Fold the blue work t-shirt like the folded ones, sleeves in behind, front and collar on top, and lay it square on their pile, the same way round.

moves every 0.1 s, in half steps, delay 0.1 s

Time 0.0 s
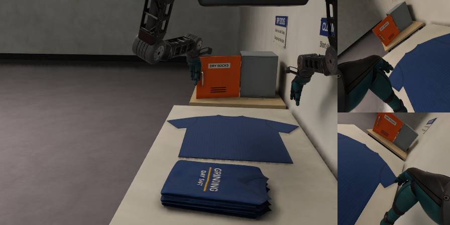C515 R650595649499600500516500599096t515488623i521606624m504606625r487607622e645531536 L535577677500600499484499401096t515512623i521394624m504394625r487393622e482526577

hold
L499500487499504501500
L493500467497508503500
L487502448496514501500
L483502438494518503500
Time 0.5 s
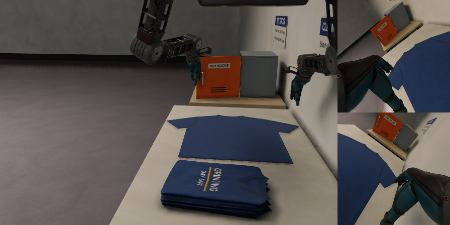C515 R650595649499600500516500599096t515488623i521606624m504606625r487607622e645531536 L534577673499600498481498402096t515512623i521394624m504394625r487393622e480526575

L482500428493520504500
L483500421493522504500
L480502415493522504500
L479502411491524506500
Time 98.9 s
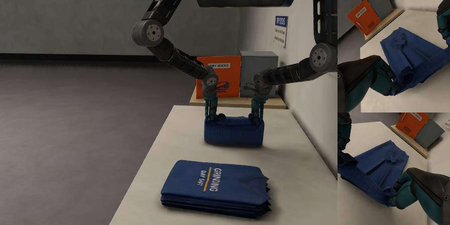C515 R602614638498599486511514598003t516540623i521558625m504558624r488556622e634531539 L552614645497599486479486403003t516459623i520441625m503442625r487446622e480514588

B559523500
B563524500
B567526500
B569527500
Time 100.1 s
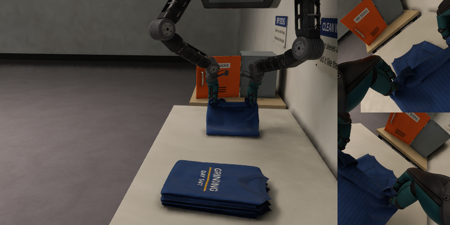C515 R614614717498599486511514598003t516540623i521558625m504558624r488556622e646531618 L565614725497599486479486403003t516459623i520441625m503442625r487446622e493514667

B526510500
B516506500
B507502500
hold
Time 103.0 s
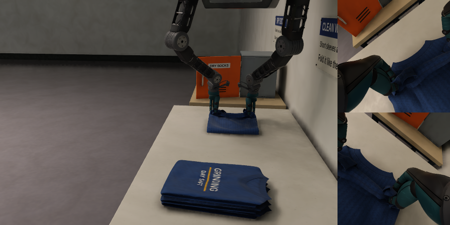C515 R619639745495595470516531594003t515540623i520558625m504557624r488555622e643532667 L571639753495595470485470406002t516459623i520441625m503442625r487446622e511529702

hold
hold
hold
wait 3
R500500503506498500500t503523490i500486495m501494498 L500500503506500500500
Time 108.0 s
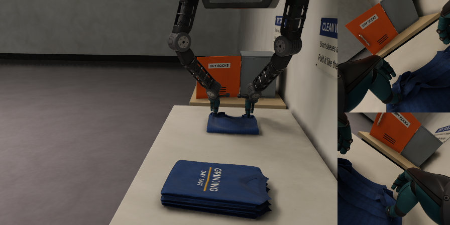C515 R620642755502599517516483597049t515514624i521578625m504579625r487579622e642532668 L573642763503598517485517403048t515485625i521422625m504422625r488421621e514530704

R503500511e500496517
Re500498508 L500500503
hold
Rt500501499
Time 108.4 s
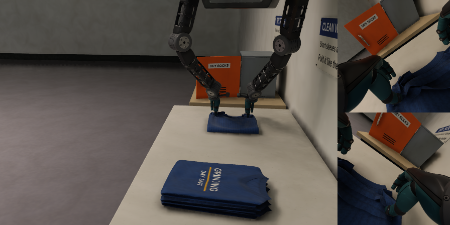C515 R621642758502599517516483597048t515515625i521578625m504579625r487579622e642531671 L574642766503598517485517403048t515485625i521422625m504422625r488421621e515531705

hold
hold
hold
Lt501500499
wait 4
Rt499500500 Lt500500501
hold
hold
R500486500499496499500t500511500i500489500m500489500r500489500e516506482 L500486497497504503500t500489500i500511500m500511500r500511500
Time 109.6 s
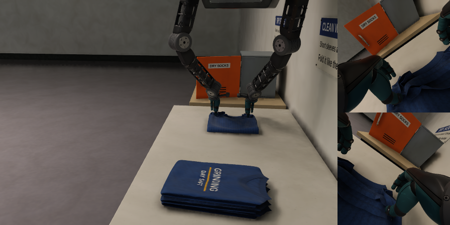C515 R621642758502599517516483597048t515515624i521578625m504579625r487579622e642531671 L574642766503598517485517403048t515485624i521422625m504422625r488421621e515530705

R499472496496492499500t500512500i500488500m500488500r500488500e534510463 L500472494494510503500t500488500i500512500m500512500r500512500
R499464487492490500500t500511500i500488500m500487500r500487500e544510453 L499464487493512501500t500488500i500513500m500512500r500512500
R496464482492490500500t500509500m500494500r500494500 L497464483493512501500t500491500i500506500r500505500
R492468477492488500500t500502500i500495500m500495500r500495500 L501468476493510504500t500497500i500505500m500505500r500505500
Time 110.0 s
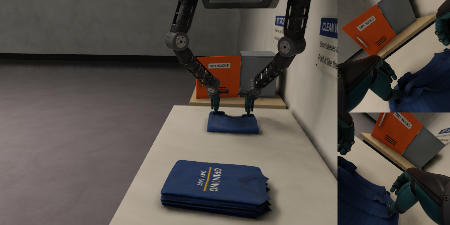C515 R620638757502599514512486598025t515526624i521566625m504567626r487567622e647533665 L574638764503599514479514403026t515474625i521434626m504433626r488433621e510529704

R486478472492488500500t500503500 L506476469493510504500t499496500r500504500
R483486463492488500500t500502499i500498499m500498499r500493500 L509488458492512503500t500494498i500505499m500503499r500508500
R482494456492490500500t501510497i499494498m500496498r500496500 L506494452493512501500t500499500i500501500m500501500r500502500
R482502450493490501500t500502500i500498500m500498500r500501499 L504500448493512501500t500500501r500499500
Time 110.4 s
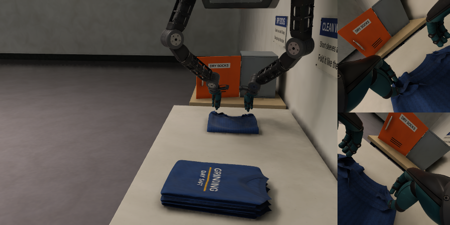C515 R618632751501600508504492600016t515531624i521561625m504562625r487561622e654533659 L574633758501600508472508404014t515468624i521439625m504438625r487439622e504526702

R483506455493490501500t501507498i500495499m500497499 L503506449492510503500t500502501
R485512459492488500500t501512496i500493498m500497499 L504512456493512504500
R487514470493488499500t500497502i500503501m500502501 L506516466493512504500
R493520482493488499500t499492503 L503522477493512501500
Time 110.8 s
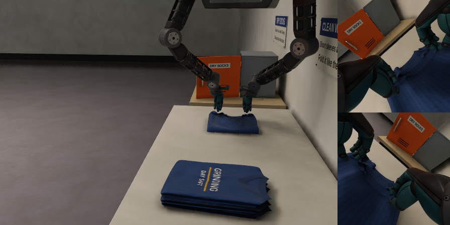C515 R614633741501600502496498600002t516540621i521555624m504558624r487562621e657533654 L575633747500600503464503407014t515468625i521439626m504439626r487438622e502525699

R497526489492490500500m500503501 L500526489492510503500
R499530496492490500500 L500528497492510503500
R499528499493490501500 L501528501493510501500
R500518503 L500518500496508501500
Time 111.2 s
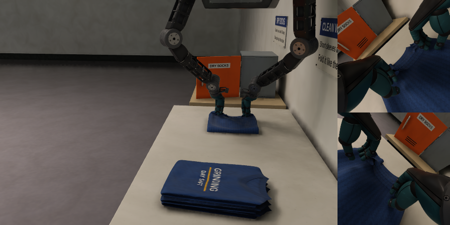C515 R613638738501600497488503599013t515533624i521561625m504561625r487562621e657533657 L576638744498600498457497410014t515468625i521439626m504439626r487438622e504526702

R499506501 L500506500
hold
hold
hold
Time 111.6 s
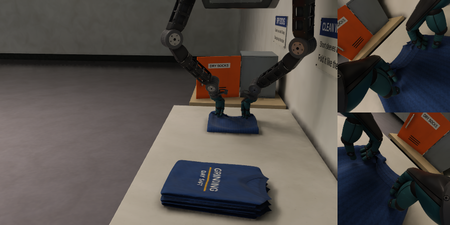C515 R613641738501600496486505599014t515532624i521561626m504561625r487562621e657532659 L575641744497600496454495412014t515468625i521439626m504439626r487438622e504527704

hold
L500502500
R500502500
R500504500 L500504500
R500506500 L500504500
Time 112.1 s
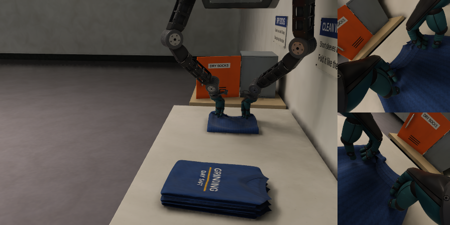C515 R613641738501600496486505599014t515532624i521561626m504561625r487562621e657532659 L575641744497600496454495411014t515468625i521439626m504439626r487438622e505527704

R501506499 L500504500
R500506500 L500504500
R500504500500498500500 L500504500
R500504500 L500504500
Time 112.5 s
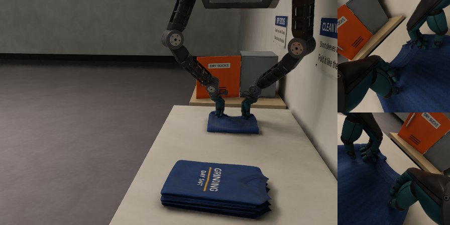C515 R613642738501600496486505599014t515532624i521561626m504561625r487562621e656532660 L576642744497600496454495411014t515468625i521439626m504439626r487438622e505527704

R501504499 L500504500
R500506500 L500504500
hold
hold
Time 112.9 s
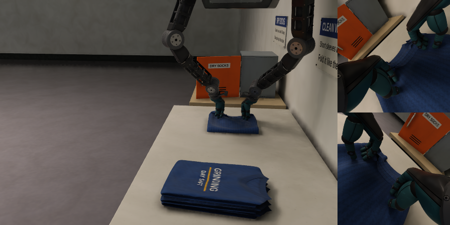C515 R613643738501600495485505599014t515532624i521561626m504561625r487562621e655532660 L575643744497600496454495411014t515468625i521439626m504439626r487438622e506527704

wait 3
R500502500 L499502499501498499500
R500502500501500501500m500501501 L499504499503498497500
R499502499504500501500 L499504499503500497500
L500502500503500497500
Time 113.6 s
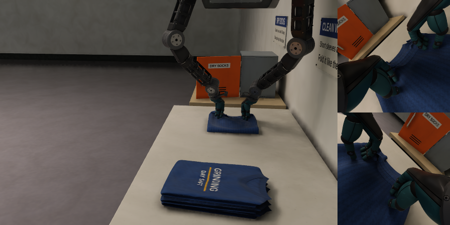C515 R613643738501600496485504599014t515532624i521561626m504561625r487562621e655533661 L575643744498600497455496411014t515468625i521439626m504439626r487438622e506527703

R500504497506500500500 L500502500504500499500
L500504500506500497500
R500502497504500501500 L499504499
R500500503504500501500t500497500i500503500m500503500r500502500 L499504499504500499500t500502500i500497500m500497500r500498500
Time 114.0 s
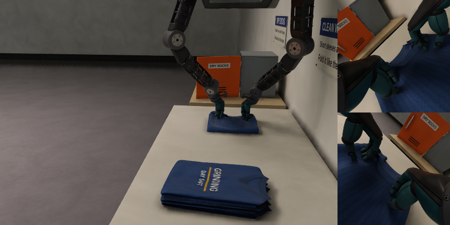C515 R613644737500600499485501599014t515532624i521561626m504562626r487562621e653533659 L576644744500600500454500411014t515468625i521439626m504439626r487438622e507528701

R500502503 L501502501
R499504504t500494500i500505500m500504500r500504500 L503502503501500499500t500504500i500495500m500496500r500496500
R500504506 L503502506m500497500
R499502507t500493500i500505500m500505500r500505500 L503504506t500505500i500495500m500496500r500495500
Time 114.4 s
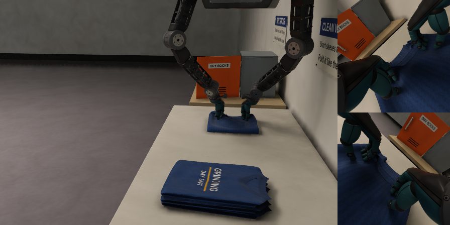C515 R613644738500600501485499599020t515530624i521564625m504564626r487564621e652533658 L575644744501600502454502411019t515470625i521436625m504436625r487436622e508528701

R500502506501502499500t501494500i500503500m500505500 L503504506
R500502506t501492500i500504500m500507500r500505500 L504502507t500505500i500496500m500496500r500495500
R499502504t500493500i500503500m500506500 L503502506t500505500i500497500m500496500
R499502504t500492500i500505500m500508500r500505500 L503502506t500506500i500496500m500495500r500496500
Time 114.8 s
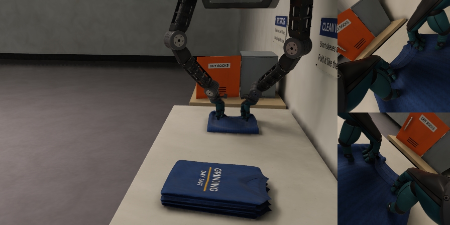C515 R613644740500600502486498599032t515523624i521569625m504570625r487570621e651533659 L576645745501600502454502411029t515475625i521431625m504432625r487430622e509528701

R499502504m500506499 L503502506t500506500i500496500m500496500r500497500
R499502504t501492500i500505500m500507499r500505500 L503502506t500507499i500495500m500494500r500495500
R500502506t501493500i500503500m500503500 L504502504t500506499i500495500m500494500
R500502506t501491500i500504500r500504500 L501502504t501508499i500493500m500492500r500495500
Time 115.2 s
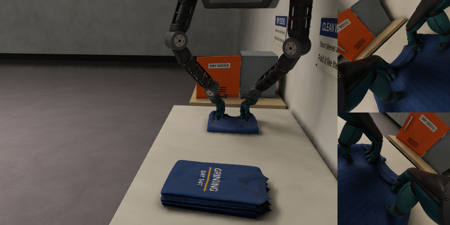C515 R613644741500600502486498599044t515517624i521574626m504578624r487575621e650533660 L577645747501600502454502411040t515482624i521427625m504426625r487426622e510529702

R500502506i500503500 L501502504i500493500
R499502504t500492500i500505500m500502501r500505501 L501502504t501507500i500492500m500493500r500495500
R499500504501500501500t500493500 L501500504t500506501i500494500
R500502503t500492500i500505500m500505500r500505500 L501502504t500507501i500493500m501493500r500495500
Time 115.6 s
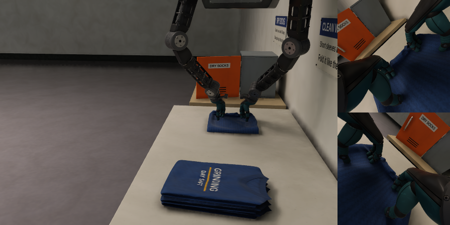C515 R613645742500600502486499599053t515511624i521579626m504579625r487579621e649533662 L577645748501600502454502411055t515488623i521419625m504419625r487420622e510529703

R501502504 L503502506501500499500r500497500
R500502506t501493500i500504500m500505500r500505500 L504502504t500506500i500494499m500494500r500496500
R500502506i500503500 L503502503r500497500
Rt500494500i500505500m500504500r500505500 L503502506t500506500i500498500m500494500r500495500
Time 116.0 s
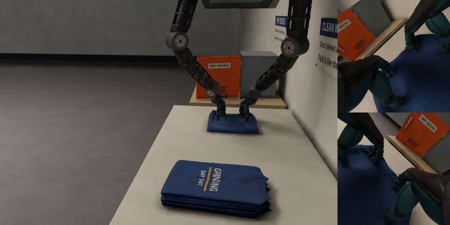C515 R612645743500600502486498599064t515505624i521584626m504584625r487584622e649533663 L578645749502600502454503411068t515494624i521412625m505412625r487416622e511529703

R500502503 L503502506i500501501m500496500
R500502503t500494500i500505500m500505500r500504500 Lt500506500i500500501m500495500r500495500
R500500506i500503500r500503500 L503502503
R501502504t501494500i500504500m500505500r500505500 L503502503t500506499i500496500m500495500r500495500
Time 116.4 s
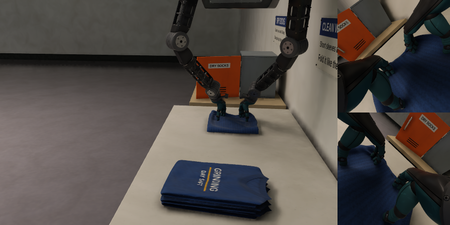C515 R612645745500600502486498599074t515500624i521589626m504589625r487590622e648533664 L578645750501600502454503411076t515500624i521410625m504407625r487411622e512529704

R501502504 L503502503i500497500
R499502504t500494500i500504500m500504500r500505500 L501502504t500505499i500495500m500495500r500495500
R500500503i500503500m500503500 L501500504m500500501
R499500504t500495499i500505500m500505500r500504500 L501500504t500506500i500496500m500499501r500495500
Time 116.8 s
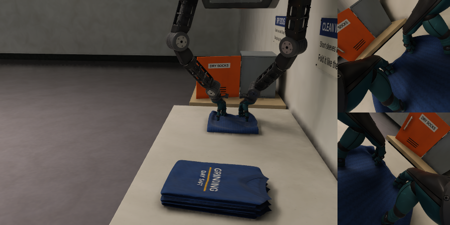C515 R612645746500600502486498599084t515495624i521594626m504594625r487595622e647532665 L579646751501600502454503411085t515504624i521406626m504402625r487406622e512530704

R501502504 L503502503
R500502506503500500500t500495499i500504500m500505500r500505500 L504502504t500506499i500496500m500496499r500496500
R500500506 L503502506t500504499r500497500
R499500504t500495499i500504500m500504500r500505500 L501502504t500505498i500496499m499493499r500495500
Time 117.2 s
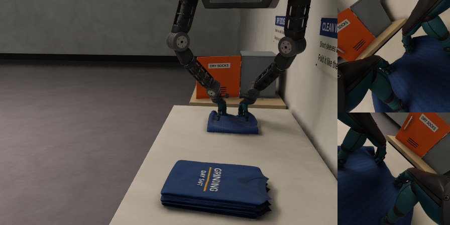C515 R612645747500600502486498599094t515490624i521599626m504599625r487599622e647532667 L580646752501600502454503411094t515509624i521401626m504401626r487400622e513530705

R501502504m500503500 L503502503
R500502506t500495498i500504499m500505500r500505500 L503502503503500500500t500504498i500495499m500496500r500495500
L503500506
R499500504 L503500506
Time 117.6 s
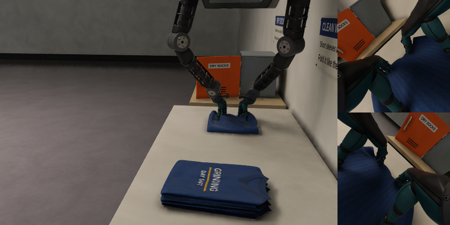C515 R612645748500600503486497599096t515487623i521603625m504604625r487605622e645532668 L580646753501600503454503411096t515514622i521396625m504395625r487395622e513530706

Rt500500499 Lt501500500
Rt500501500 Lt500498500
Rt500503501 Lt500496501
Rt503503501 Lt500494501
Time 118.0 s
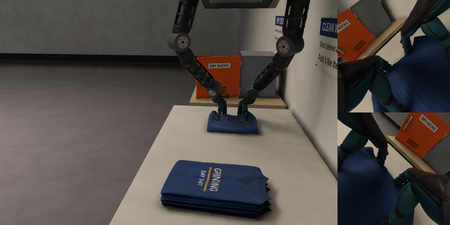C515 R612645749500600503486497599096t515485621i522606624m504606625r487607622e645532668 L580646754501600503454503411096t516516621i521394624m504394625r487393622e514530706

Rt503504501 Lt500493502
Rt501505501 Lt500493502
Rt500505501
Rt500505501
R501500501
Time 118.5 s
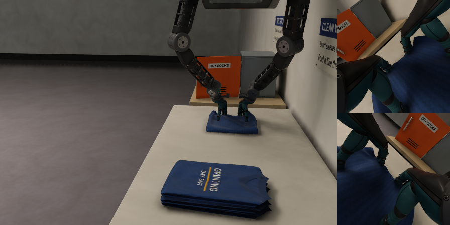C515 R611645749500600503486497599096t516489622i522606624m504606625r487607622e645532668 L580646754501600503454503411096t515510623i521394624m504394625r487393622e514530706

hold
Rt500503501
hold
hold
Rt499503500
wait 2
Rt499503501
Rt499507503i499495501m500497500r500496500 Lt500494502i500505501m500505500r500504500
R501490501500502500500t499510503i499493501m500488500r500488500 L501492501499498499500t500491502i500509501m500512500r500512500
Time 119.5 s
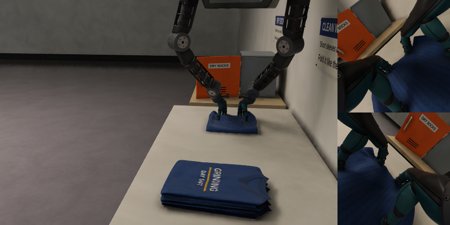C515 R612645749500600502486498599096t515490623i521605624m504606625r487607622e645532669 L580646754501600503454503411096t515509623i521394624m504394625r487393622e514530706

R503478503499504499500t500509502i500493501 L500480503497494500500i500508501m500506501
R506468506497508500500t500506500i500495500m500495500r500496500 L499470507496490501500t500494500i500506500m500506500r500504499
R507464507494510500500t500502500i500498500r500496500 L496464510494490503500t500492501i500505501r500505500
R511464511494510500500t500514501i500491501m500496500r500495500 L493462516494490503500t500481501i500511502m500507500r500505500
